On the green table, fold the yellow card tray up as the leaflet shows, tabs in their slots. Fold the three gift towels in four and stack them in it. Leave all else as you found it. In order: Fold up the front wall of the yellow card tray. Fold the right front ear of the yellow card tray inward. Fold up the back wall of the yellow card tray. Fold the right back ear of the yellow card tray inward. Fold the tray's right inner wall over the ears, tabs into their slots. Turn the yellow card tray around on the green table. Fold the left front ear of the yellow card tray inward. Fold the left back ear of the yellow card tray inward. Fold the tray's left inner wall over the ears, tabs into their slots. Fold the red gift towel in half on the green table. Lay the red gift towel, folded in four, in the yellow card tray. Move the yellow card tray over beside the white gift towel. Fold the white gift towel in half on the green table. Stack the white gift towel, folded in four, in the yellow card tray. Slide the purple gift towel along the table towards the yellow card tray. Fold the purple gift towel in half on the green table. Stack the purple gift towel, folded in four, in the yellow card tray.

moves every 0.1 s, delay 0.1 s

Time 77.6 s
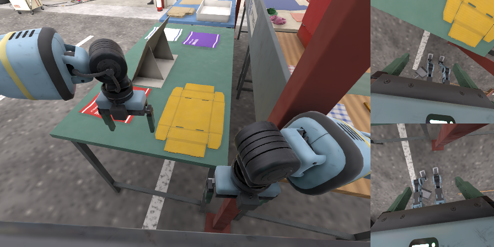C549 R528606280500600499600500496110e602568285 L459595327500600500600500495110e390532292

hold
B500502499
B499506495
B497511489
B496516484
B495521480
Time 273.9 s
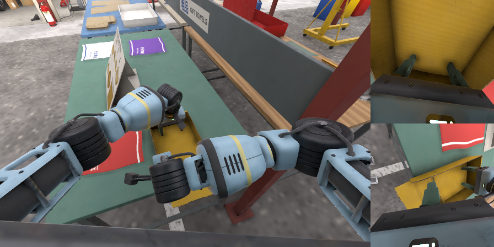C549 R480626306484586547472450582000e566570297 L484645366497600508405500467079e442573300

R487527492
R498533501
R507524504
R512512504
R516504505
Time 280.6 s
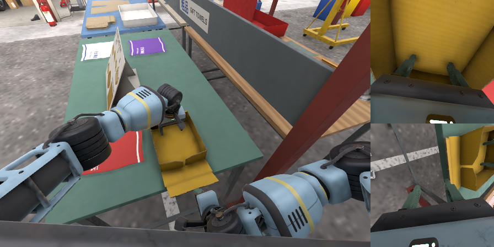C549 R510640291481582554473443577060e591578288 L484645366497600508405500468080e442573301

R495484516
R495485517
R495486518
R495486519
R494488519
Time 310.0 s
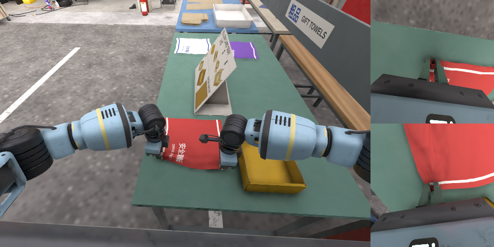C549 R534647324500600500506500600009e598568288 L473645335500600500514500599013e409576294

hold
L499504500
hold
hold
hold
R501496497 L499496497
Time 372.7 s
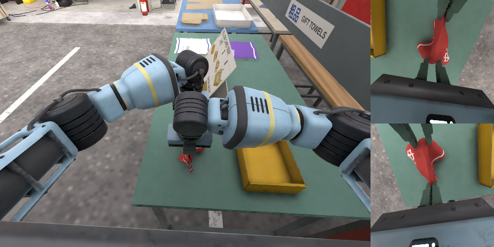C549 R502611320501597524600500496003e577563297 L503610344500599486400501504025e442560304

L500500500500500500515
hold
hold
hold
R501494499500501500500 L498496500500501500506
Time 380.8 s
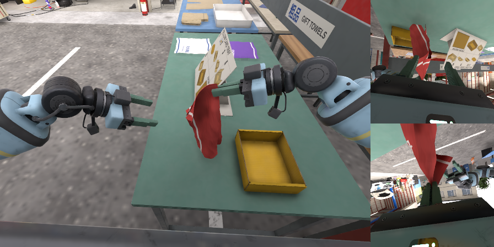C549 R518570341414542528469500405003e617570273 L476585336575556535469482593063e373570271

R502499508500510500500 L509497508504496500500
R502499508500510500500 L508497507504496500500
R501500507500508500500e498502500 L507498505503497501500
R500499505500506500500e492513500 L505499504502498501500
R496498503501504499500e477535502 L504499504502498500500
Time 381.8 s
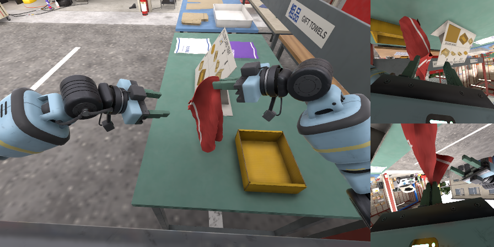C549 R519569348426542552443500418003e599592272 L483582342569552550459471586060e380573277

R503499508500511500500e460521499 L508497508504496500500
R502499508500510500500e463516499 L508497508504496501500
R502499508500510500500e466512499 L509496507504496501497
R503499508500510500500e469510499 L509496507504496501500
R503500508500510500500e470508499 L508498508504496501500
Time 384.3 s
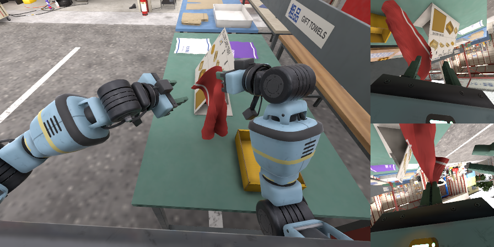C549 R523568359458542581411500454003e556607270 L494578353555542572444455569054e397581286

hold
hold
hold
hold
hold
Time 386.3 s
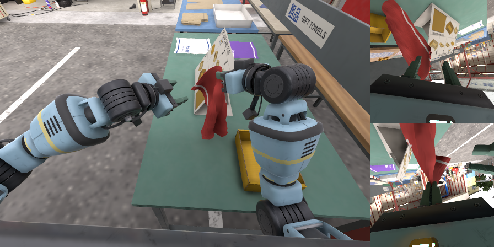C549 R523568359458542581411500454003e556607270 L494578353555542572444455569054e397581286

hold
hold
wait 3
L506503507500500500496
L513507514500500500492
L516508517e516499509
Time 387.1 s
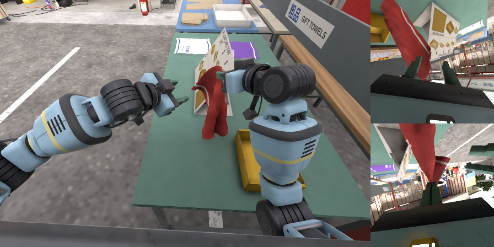C549 R523568359458542581411500454003e556607270 L496579355555542572444455569047e398581286

L516508516500500500495
L515507516
L515509516500500500495
L515507517
R500500500 L515507515
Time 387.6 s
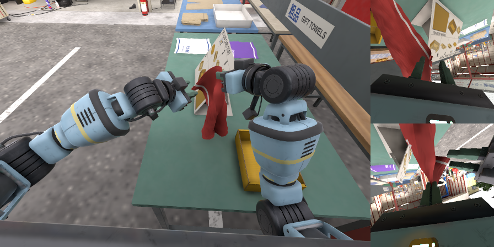C549 R523568359458542581411500454003e556607270 L505584365555543572444455570036e407581291

L509504509
hold
hold
L500501499500500500464
L500501500
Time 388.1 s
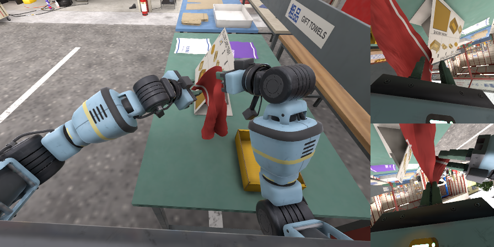C549 R523568359458542581411500454003e556607270 L508585368555542572444455569036e412581293

hold
hold
hold
hold
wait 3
R498498498500496500500e498500501 L498492496501500505500
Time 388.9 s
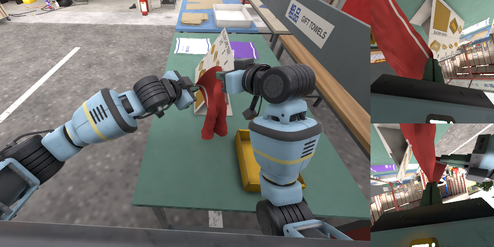C549 R523568359458542581411500454003e556607270 L508585368555542572444455569002e412581292

R497496496500492500500e497499502 L497483492501500510500
R497495495500491500500e496498503 L497479491501500512500
R497496495500491500500e496497503 L497480492501500512500
R496496495500491500500 L496481492501500512500
R496495495501491500500 L496480491501500512500
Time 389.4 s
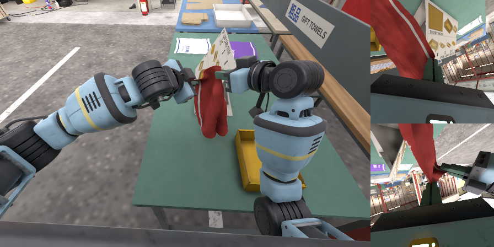C549 R522566357447542574419500442003e554606271 L506576364546550573453444568002e412574296

R497496495500491500500 L496481491500500512500
R497496494500491500500 L496480492501500512500
R497495494500491500500 L496480492501500512500
R497496494500491500500 L496480492501500512500
R497496495500490500500 L496480492501500512500
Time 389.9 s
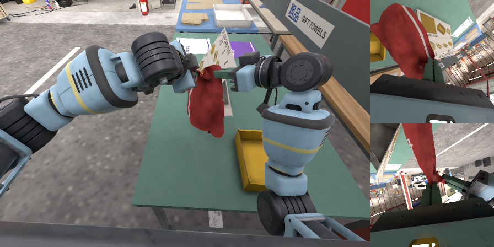C549 R520564354435542564430500429003e556603274 L504565359534558574467434567002e415562301

R497496495500490500500 L496480491501500511500
R497495495500491500500 L496479492501500512500
R497495494500491500500 L496479492501500512500
R497496494500491500500e509495506 L496479492501500512500
R497495494500491500500e512495506 L496480491501500512500
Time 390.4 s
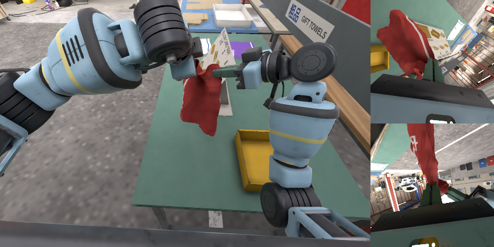C549 R518561351425542551444500417003e558601277 L502554354520563575483427566002e419550304

R498496494500491500500 L496479491501500512500
R498495494500491500500 L496478492501500511500
R497495494500491500500 L496479492501500511500e506469499
R497496494500491500532 L496481492501500511500e504465498
L497488495501500507500e502477498
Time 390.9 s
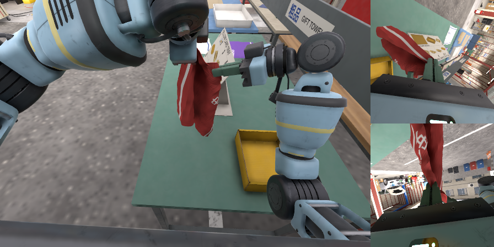C549 R517559347417542538459500409004e562597280 L500543350506564576500423564002e423536305

R500500499500498500500
hold
R502499499500500500512 L499500500
R511494495 L498499499
R521488490500500499505 L497498497e495493498
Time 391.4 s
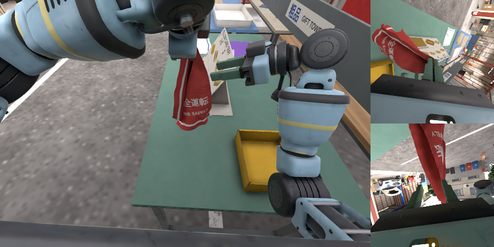C549 R518558346416542535462500408047e562596281 L499540348504564577503423564002e424530304

R527491488500497499500e528495501 L496497496
R527499488500494499500e541496497 L496497495
R526509489500491498500e544498493 L496498496e496495498
R524516489500489497504e542498490 L496498497e495492498
R520523490499490497500e540500486 L496498496
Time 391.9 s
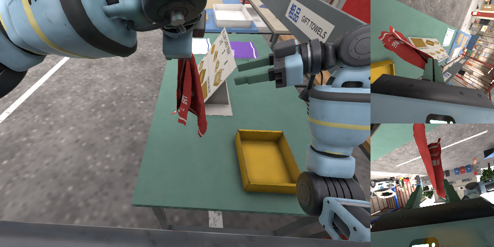C549 R532557340414544526471501404055e578595280 L497539347504564577503423564002e421527304

R517527492499491498500e534501484 L496498496
R514530494499491498500e522504485 L496497496
R511531496500492498503e512506487 L495497496
R508533497500493498500e514505486 L495498496e495495498
R507533497499494498500e514504487 L495497497e495492497
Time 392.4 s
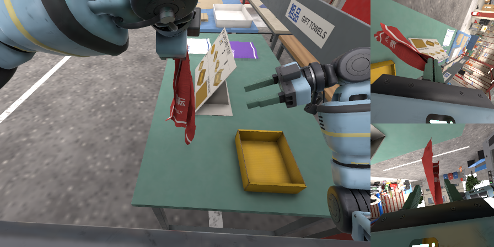C549 R540573337413548512487501401059e593596273 L494538344504564577503423564002e418525303

R506533498499495499500e508506489 L496497496e496494498
R504532499500495499500e502507491 L497498496e497497499
R503519500 L498499498
R501506500
hold
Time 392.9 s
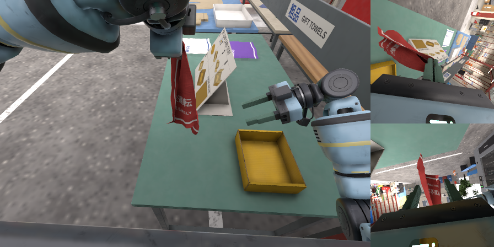C549 R542587336413549504495501400059e597599267 L493537343504564577503423564002e416523302

hold
hold
hold
hold
hold
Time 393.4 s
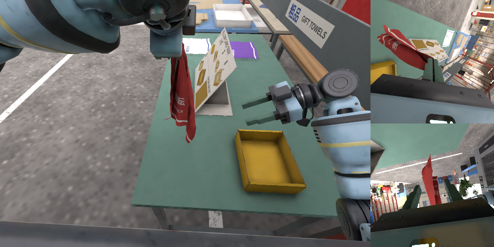C549 R542587336413549505495501400059e597599267 L493537343504564577503423564002e416523302

hold
hold
hold
hold
hold
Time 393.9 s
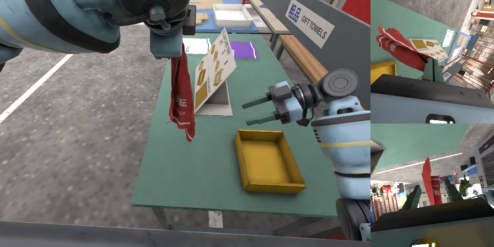C549 R542587336413549505495501400059e597599267 L493537343504564577503423564002e416523302

hold
hold
hold
hold
hold
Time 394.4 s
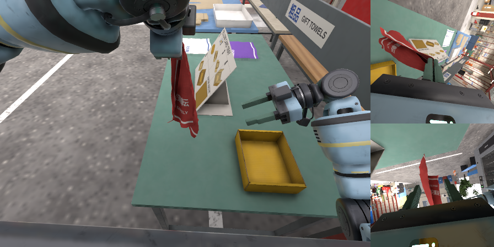C549 R542587336413549505495501400059e597599267 L493537343504564577503423564002e416523302

hold
hold
hold
hold
hold
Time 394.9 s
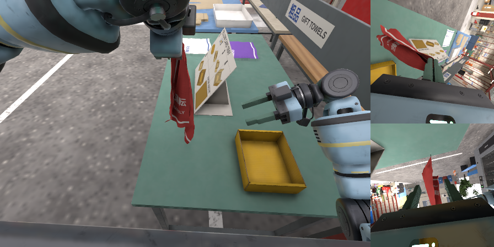C549 R542587336413549505495501400059e597599267 L493537343504564577503423564002e416523302

hold
hold
hold
hold
hold
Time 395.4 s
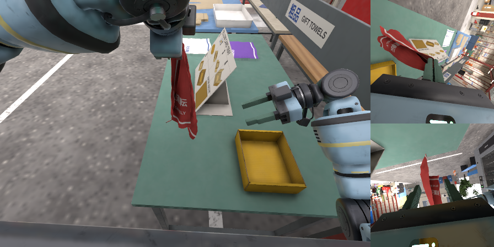C549 R542587336413549505495501400059e597599267 L493537343504564577503423564002e416523302

hold
hold
hold
hold
hold
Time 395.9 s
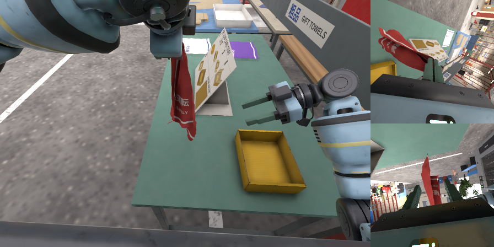C549 R542587336413549505495501400059e597599267 L493537343504564577503423564002e416523302

hold
hold
hold
hold
hold
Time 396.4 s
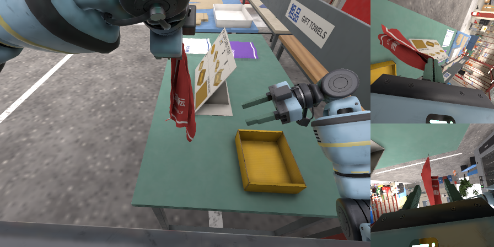C549 R542587336413549505495501400059e597599267 L493537343504564577503423564002e416523302

hold
hold
hold
hold
hold
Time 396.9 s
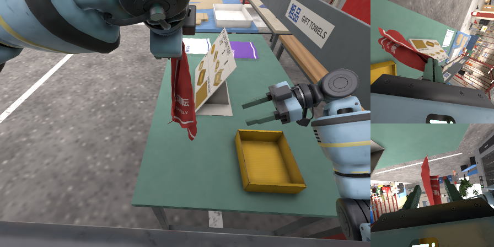C549 R542587336413549505495501400059e597599267 L493537343504564577503423564002e416523302

hold
hold
hold
hold
hold
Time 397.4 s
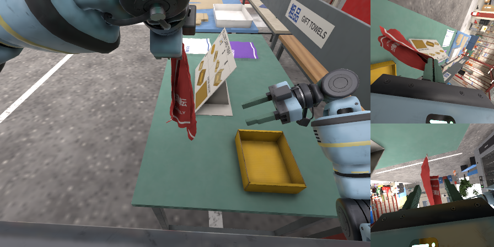C549 R542587336413549505495501400059e597599267 L493537343504564577503423564002e416523302

hold
hold
hold
hold
hold
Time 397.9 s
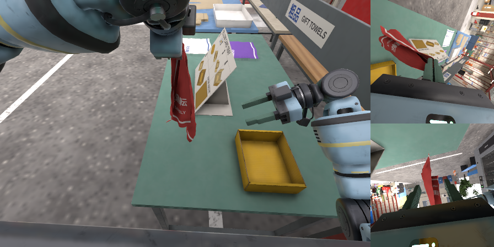C549 R542587336413549505495501400059e597599267 L493537343504564577503423564002e416523302

hold
hold
hold
hold
hold
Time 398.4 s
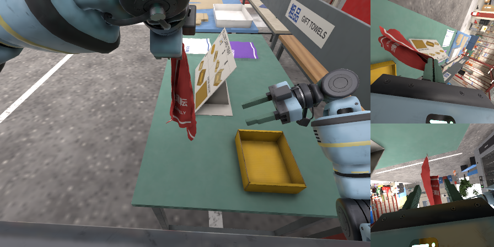C549 R542587336413549505495501400059e597599267 L493537343504564577503423564002e416523302

hold
hold
hold
R489503499500500503496
R479507498500500507491
R474509497500500508500 L499500500
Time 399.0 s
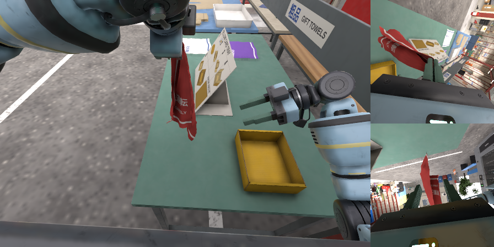C549 R539588335412547505495501400050e596600267 L493537343504564577503423564002e416523302

R474507498500500508495
R474506498500500509500
R474506498500500509495
R475506498501500508500
R475505499501500508495
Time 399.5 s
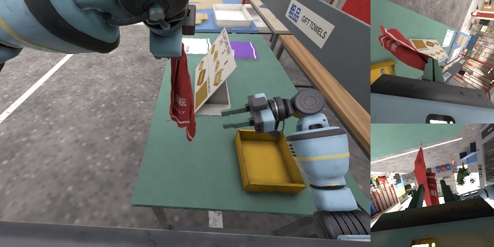C549 R525592334405532505495500400040e587607263 L493537343504564577503423564002e416523302

R474505499500500508500
R474504499500500508495
R474503498500500508500
R474503499500500508500
R474504500500500505500
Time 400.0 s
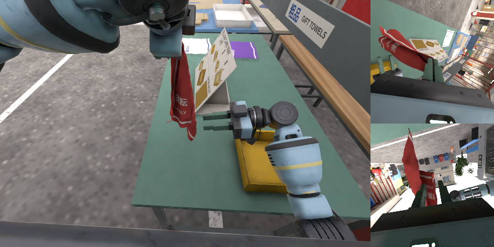C549 R510594333402517505495500400030e577612260 L493537343504564577503423564002e416523302

R474504500
R474502501
R476502502
R486501502
R495501500
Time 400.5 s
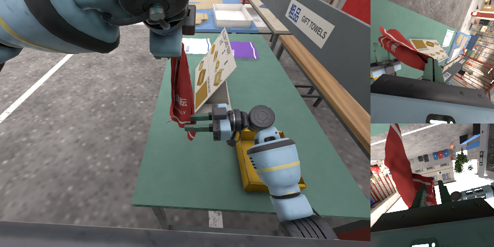C549 R497596334401514504496500400030e568613260 L493537343504564577503423564002e416523302

hold
R501500500500500500470
hold
hold
hold
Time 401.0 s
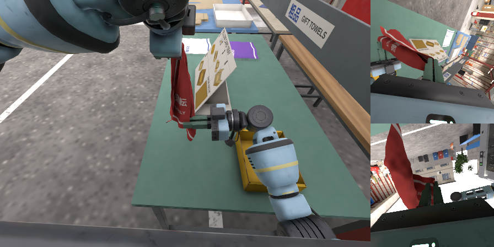C549 R496596334401514504495500400002e568613261 L493537343504564577503423564002e416523302

hold
hold
hold
hold
hold
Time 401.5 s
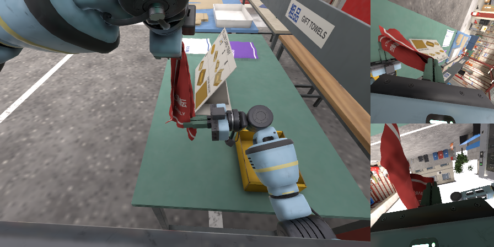C549 R497596334401514505495500400002e568613261 L493537343504564577503423564002e416523302

hold
hold
hold
hold
hold
hold
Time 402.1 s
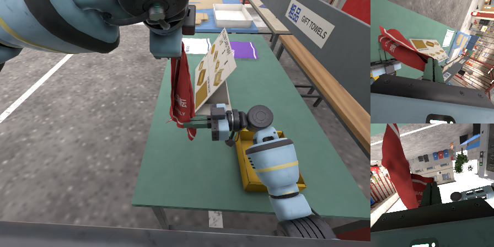C549 R497596334401514505495500400002e568613261 L493537343504564577503423564002e416523302

hold
hold
R508499498501500495500 L494502498497500500500
R517497496502501490500 L489505495495501499500e487498496
R520496496502501488500 L487506494494501499500e482493493
